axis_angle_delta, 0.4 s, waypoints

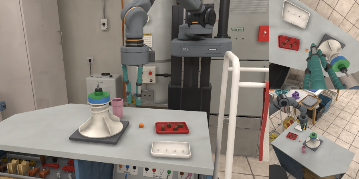R 571 -188 155, 1 0 -100, 94 -33 1, 28. Camera 1385 13 436, -93 -23 -28, -24 97 -2

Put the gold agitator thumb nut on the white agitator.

position: -0.4 -3.3 7.3; rotation: 0.02 0.02 1.00 7.4; gripper: 2.3
